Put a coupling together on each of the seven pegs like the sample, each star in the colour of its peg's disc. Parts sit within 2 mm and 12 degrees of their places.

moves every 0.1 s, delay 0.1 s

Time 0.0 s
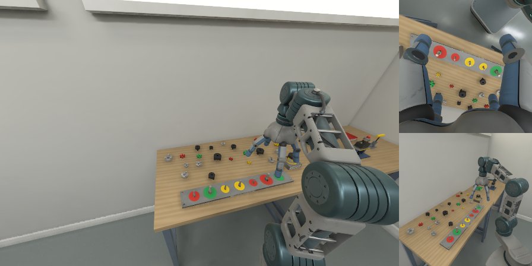C532 R574595353500600500402500520160t500407658i593500658m500593658r407500658e564555286 E511532

hold
E489511
E465535
E436564
E418582
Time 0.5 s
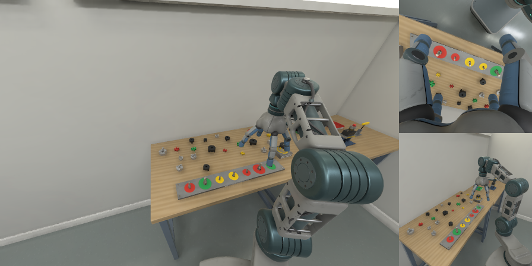C537 R563593360500600500401500511160t500407658i593500658m500593658r407500658e559553292 E506537

E421579
E446554
hold
hold
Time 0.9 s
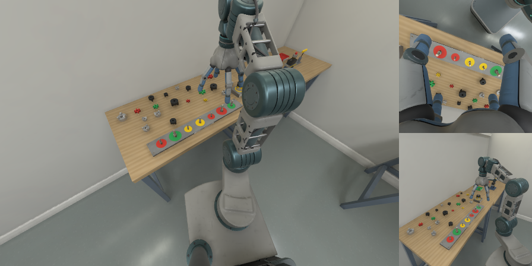C555 R520587377500600500402500481160t500407658i593500658m500593658r407500658e537547311 E489555

hold
hold
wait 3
R500495500e500495500
R500487500e500488500
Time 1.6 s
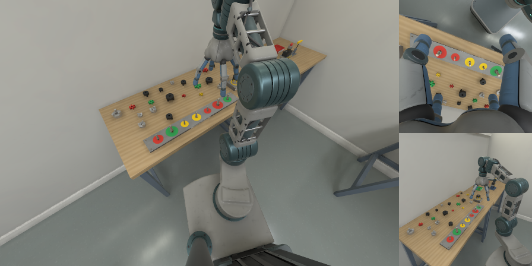C556 R517587378500600500402500479160t500407658i593500658m500593658r407500658e535546312 E488556

R500481500e500481500
R500478500e500479500
R500479500e500479500
R500485500e500483499
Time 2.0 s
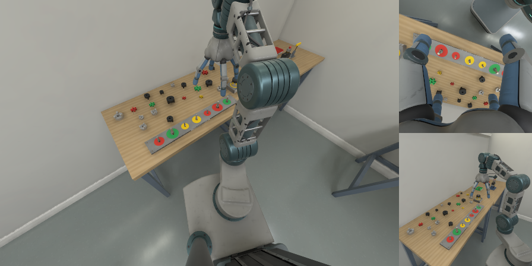C556 R517586378500600500402500479160t500407658i593500658m500593658r407500658e535546312 E488556

Re500491499
hold
hold
hold
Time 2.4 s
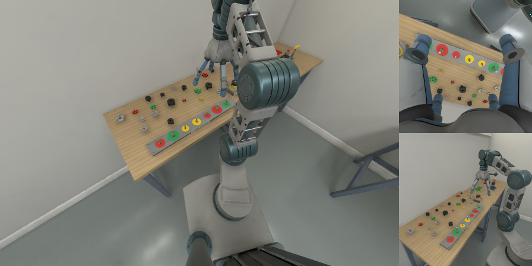C556 R517587378500600500402500479160t500407658i593500658m500593658r407500658e535546312 E488556

hold
B500500495
B500500481
R501500500 B500500463
B500500448
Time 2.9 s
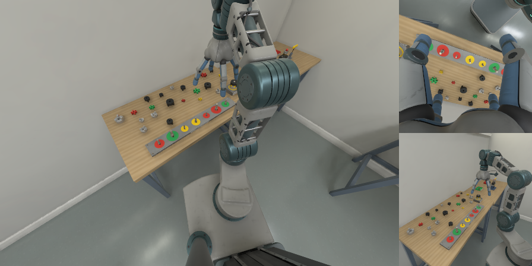C556 R517587378500600500402500478160t500407658i593500658m500593658r407500658e535546312 E488556

R502500500 B500500440
B500500438
B500500442
B500500453
